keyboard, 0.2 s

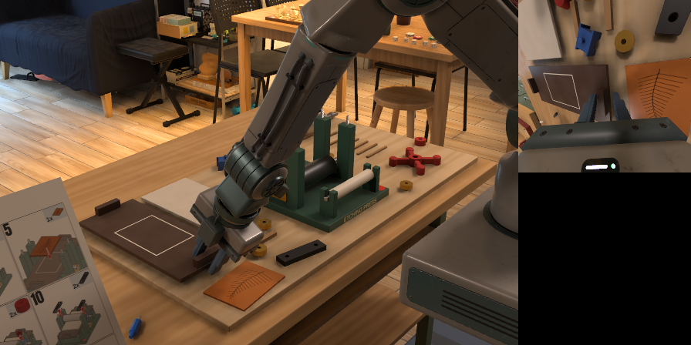R -92 580 915, -37 87 33, 64 50 -58, 29. Base. Camera 615, -1 42 91, 100 2 0

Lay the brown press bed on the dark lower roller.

> x29
